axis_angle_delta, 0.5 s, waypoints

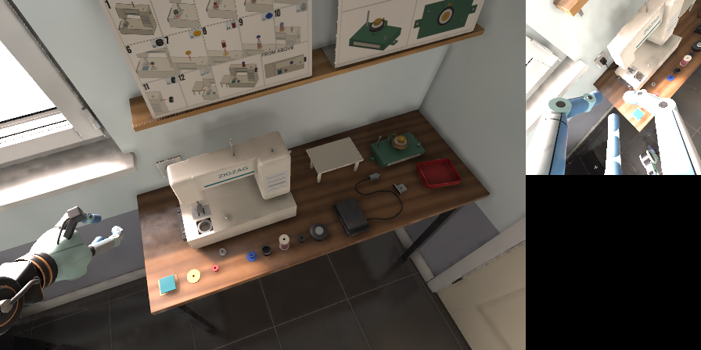R 397 -52 1166, 70 -12 -71, -67 -45 -59, 36, tips 0 -26 146, 22 13 147, -22 13 147. Base. Camera 135 -406 1740, 54 4 -84, -3 -100 -6

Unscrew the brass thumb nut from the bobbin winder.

position: 0.0 0.1 0.0; rotation: 0.55 -0.08 0.83 0.1; gripper: 3.6; index: 0.0 0.0 0.0; middle: 0.0 0.0 0.0
base: -1.4 -7.0 7.5
